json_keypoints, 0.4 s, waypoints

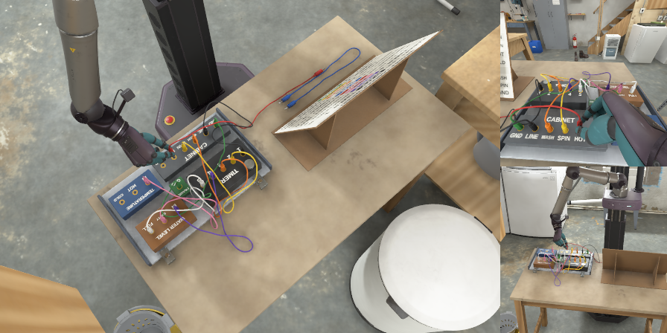R 368 -334 72, 12 57 -82, 97 -24 -2, 0, tips 15 37 125, 15 59 127, 7 45 64, -10 43 57, -21 41 52. Base. Camera 930 -433 1149, -33 21 -92, 63 77 -5
{"arm": {"points": [353.6, -401.4, 169.8, 358.1, -331.3, 72.1, 377.5, -336.0, 71.6], "thumb": [15.2, 37.0, 124.9], "index": [15.5, 58.6, 127.0], "middle": [6.5, 44.9, 63.7], "ring": [-9.8, 42.6, 56.7], "little": [-21.4, 41.1, 51.6]}, "base": [0.0, 0.0, 0.000]}

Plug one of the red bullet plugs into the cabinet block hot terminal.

{"arm": {"points": [349.3, -392.8, 167.9, 359.7, -332.7, 64.0, 379.1, -337.5, 65.1], "thumb": [14.6, 43.7, 122.8], "index": [17.5, 49.4, 125.0], "middle": [6.5, 43.8, 66.0], "ring": [-9.7, 41.6, 59.0], "little": [-21.6, 40.1, 53.3]}}
